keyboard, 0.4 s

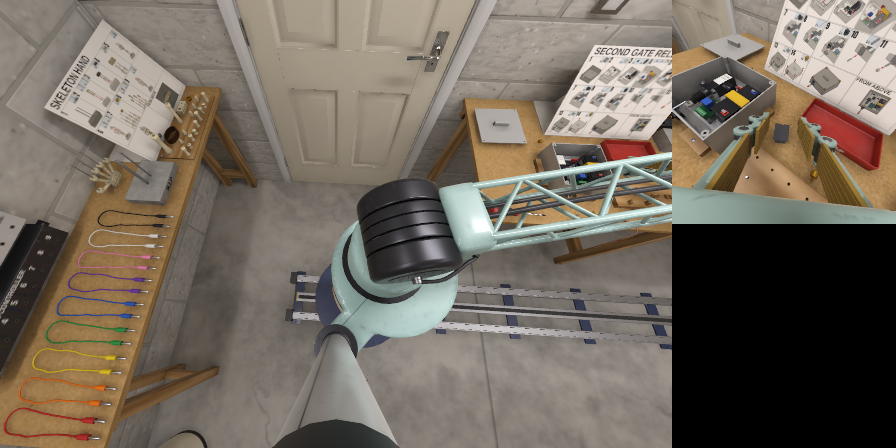R 1064 740 517, -34 65 68, 89 0 45, 56. Base. Head -45 69. Camera 1627, 0 93 36, 100 0 0

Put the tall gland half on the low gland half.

> f1 s1 i3 j1
